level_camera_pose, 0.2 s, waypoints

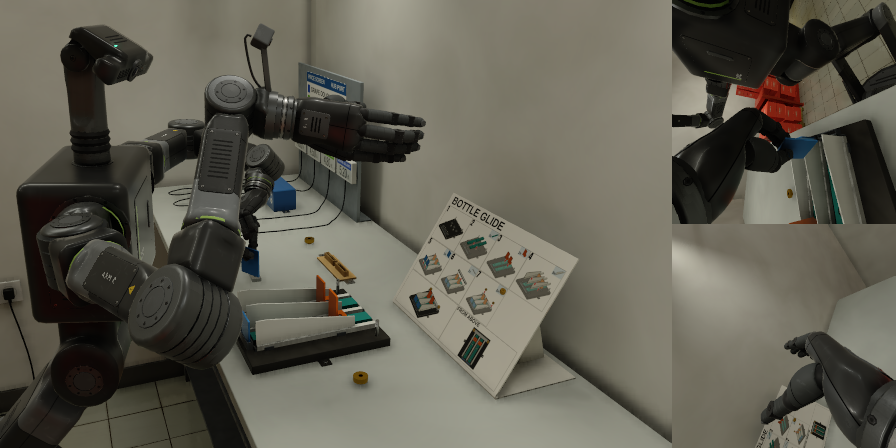R 75 175 912, 75 11 65, 64 8 -76, 96, tips 15 -12 123, 21 106 124, 4 106 125, -13 107 122, -28 104 102. L -178 550 1287, 31 85 -42, 67 12 73, 0, tips 15 -42 124, 23 -54 125, 6 -54 125, -10 -43 56, -22 -42 51. Base. Camera 721, 1 35 94, 100 -2 0
R519544478575511565564508424096t500500500i500500500m500500500r500500500l500500500 L456637572531585458567512573000t500500500i500500500m500500500r500500500l500500500 B500500500

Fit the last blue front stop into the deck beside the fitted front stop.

L451643563519585451583512554000t507459475i495520490m499520488l501500500
